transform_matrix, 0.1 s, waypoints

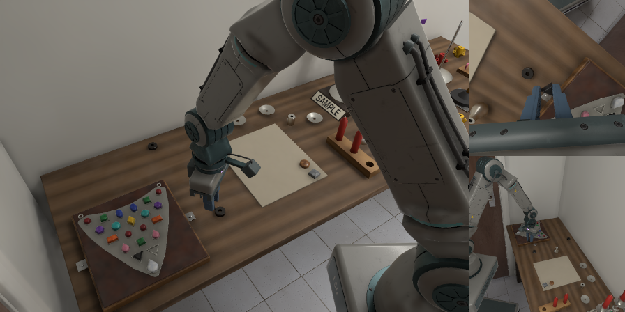R 402 -267 100, 0 0 -100, 35 94 0, 17. Base. Camera 381 229 746, -4 -70 -71, -100 3 2
matrix: -0.937 0.350 0.002 0.402 0.350 0.937 0.004 -0.267 0.000 0.004 -1.000 0.100; gripper: 0.017
base: 0.000 0.000 0.000

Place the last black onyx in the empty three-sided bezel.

matrix: -0.899 0.439 0.002 0.448 0.439 0.899 0.004 -0.239 0.000 0.005 -1.000 0.094; gripper: 0.000
